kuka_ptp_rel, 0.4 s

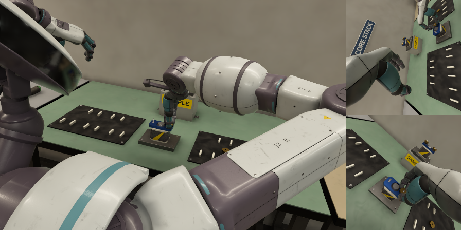R joints 147 45 -104 117 71 -64 62, 729 -72 956, 0 -1 -100, 95 30 0, 16, tips 22 39 153, 33 75 154, 9 77 154. L joints 151 74 -85 125 78 -65 0, 685 297 1144, 50 27 -82, -65 75 -15, 68, tips 22 -14 154, 30 -102 155, 6 -102 155. Torso joints 287. Base. Camera -98 -341 1412, 86 27 -44, 34 -94 9

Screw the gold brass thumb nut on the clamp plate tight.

R: PTP_REL {A1 0.84, A2 -4.93, A3 -0.80, A4 0.44, A5 -3.89, A6 -13.78, A7 24.09}
R: GRIP(0.5)
R: SET_thumb({thumb_x -0.7, thumb_y 1.0, thumb_z -0.2})
R: SET_index({index_x -0.1, index_y -1.2, index_z -0.6})
R: SET_middle({middle_x -0.3, middle_y -1.5, middle_z -0.9})
L: PTP_REL {A1 -0.18, A2 0.04, A3 -0.14, A4 0.13, A5 -0.21, A6 0.14, A7 0.13}
L: GRIP(68.0)
SET_torso({t1 2.2})
